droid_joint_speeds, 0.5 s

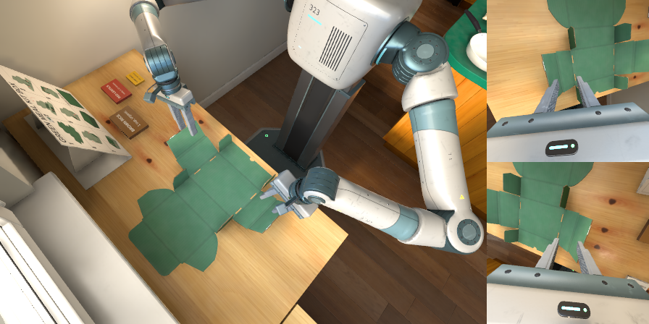R joints 63 53 -71 120 83 -80 57, 506 -196 149, -1 31 -95, 10 -95 -31, 46. L joints 57 51 -64 124 76 -81 66, 504 180 146, 7 -32 -95, -2 -95 32, 46. Torso joints 774. Base. Camera 832 271 983, -39 -26 -88, -68 73 9

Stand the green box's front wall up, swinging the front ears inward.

[0.14, -0.42, -0.22, 0.03, -0.22, -0.34, -0.12, 0.53, -0.15, -0.44, -0.45, 0.31, -1.14, -0.52, 0.62, 0.68, 0.000, 0.000, 0.000, 0.000]
